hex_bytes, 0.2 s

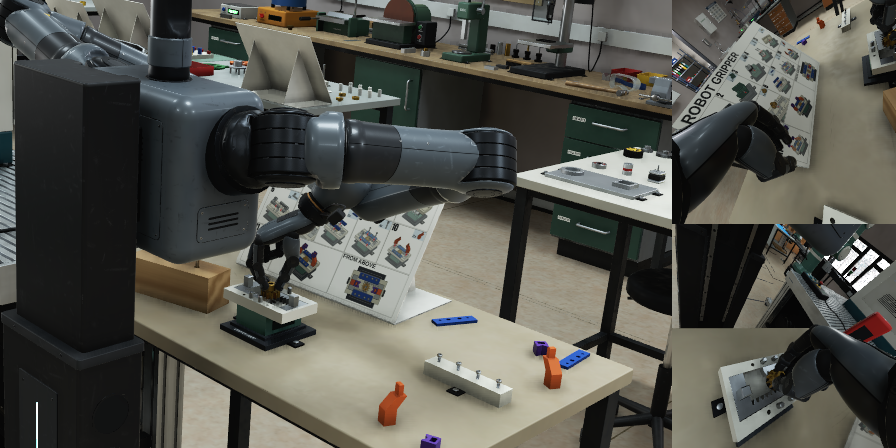R -62 637 1700, -3 100 -1, -100 -3 4, 8, tips 18 34 124, 24 58 125, 6 58 124, -14 43 56. L -168 579 2023, 0 100 0, -100 0 7, 19, tips 17 -29 123, 25 -64 125, 6 -64 125, -13 -41 67. Base. Camera 734, 2 29 96, 100 -8 0

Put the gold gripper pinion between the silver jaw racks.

7FE8018118008017C2FFF800800800800800800800800800800800800800800800800800800CD8800800800800800800800800800800800800800800800
